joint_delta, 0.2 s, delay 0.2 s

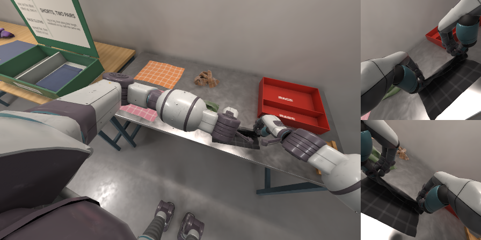R joints 63 65 -73 126 19 -52 63, 604 -210 80, 18 4 -98, 95 25 18, 0, tips 21 58 149, 31 67 154, 6 65 153. L joints 76 30 -91 124 11 -92 91, 567 -47 86, 17 -1 -99, -99 2 -17, 0, tips 21 -54 151, 29 -72 154, 6 -66 152. Torso joints 513. Base. Head 24 57. Camera 156 28 670, 49 22 -84, 41 -91 0

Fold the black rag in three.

R438524507515389549557500t504519491i497482492m500495497 L472488456513403468538500t504475488i500520492m500506498 E500500
